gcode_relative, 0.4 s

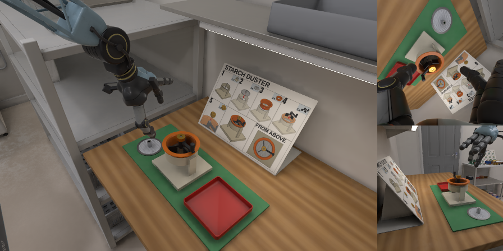R 644 58 249, 42 4 -91, 69 64 35, 106, tips 0 -70 176, 30 125 157, 0 60 178, -30 125 157. Camera 337 -498 686, 49 62 -61, 78 -62 0

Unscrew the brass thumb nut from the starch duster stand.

G91 G1 X7.6 Y-9.5 Z-8.7 A21.1 B-3.4 C-29.9 S76.1
M100 (thumb) 0.0 9.7 -0.4
M100 (middle) 0.0 -14.6 -0.1
